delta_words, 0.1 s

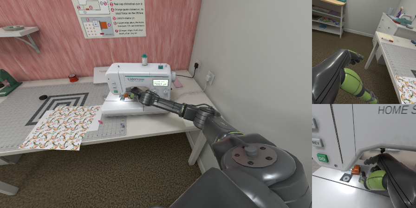R -173 501 622, -63 74 23, 5 -25 97, 0, tips 23 56 115, 21 103 125, 5 40 64, -10 38 59, -22 38 55. L -568 432 90, -33 62 71, 91 1 42, 96, tips 15 12 123, 21 -106 124, 4 -106 125, -13 -107 122, -28 -104 102. Base. Head -35 42. Camera 596, 0 67 75, 100 0 0

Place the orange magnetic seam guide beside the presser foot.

R left 3 down 1 away 5 tipaway 0 close 1t500500500i500501500m500500500r500500501l500500500 L right 0 tipaway 0
